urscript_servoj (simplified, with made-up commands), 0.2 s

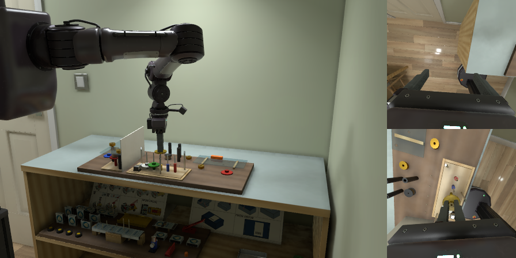R joints 96 65 -114 109 -71 -4 24, 421 -311 116, 0 0 -100, -94 -33 0, 12. L joints 142 57 -148 92 -78 25 115, 480 420 290, 0 0 -100, 0 -100 0, 110. Torso joints 837. Base. Camera -648 -799 497, 92 31 -25, 32 -95 0
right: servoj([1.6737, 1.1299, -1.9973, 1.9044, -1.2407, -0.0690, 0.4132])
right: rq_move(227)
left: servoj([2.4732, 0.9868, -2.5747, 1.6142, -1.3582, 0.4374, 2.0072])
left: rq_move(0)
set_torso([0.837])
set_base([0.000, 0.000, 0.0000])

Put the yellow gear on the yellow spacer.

right: servoj([1.6565, 1.1228, -1.9990, 1.8881, -1.2221, -0.0668, 0.4037])
right: rq_move(255)
set_base([0.000, 0.000, 0.0004])
